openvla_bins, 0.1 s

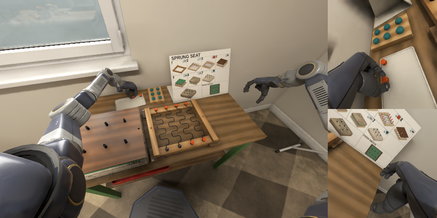R 468 -72 633, 0 64 76, -25 -74 62, 72, tips 15 3 125, 23 90 126, 6 91 126, -10 40 66, -21 39 60. L -218 -90 847, -1 64 77, -81 45 -38, 6, tips 15 -31 125, 15 -61 126, 6 -44 74, -10 -40 66, -22 -39 59. Base. Head 11 50. Camera 611, 0 -64 -77

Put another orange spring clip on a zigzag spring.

128 128 128 128 128 128 193 128 128 128 128 128 128 128 128 128 128 128 128 128 128 128 128 128 128 128 128 128 0 128 126 127 128 129 127 128 128 128 128 128 128 128 128 127 128 128 128 128 128
